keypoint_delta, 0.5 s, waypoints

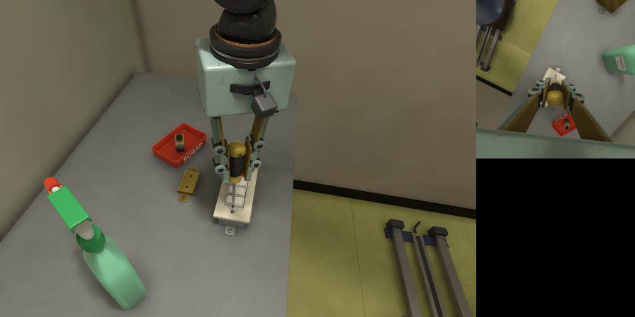R 17 411 349, 0 100 0, -98 0 -22, 31. Base. Camera 631, 4 74 67, 100 -5 0

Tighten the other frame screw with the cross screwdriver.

R503491502460501507538501495 B500499500
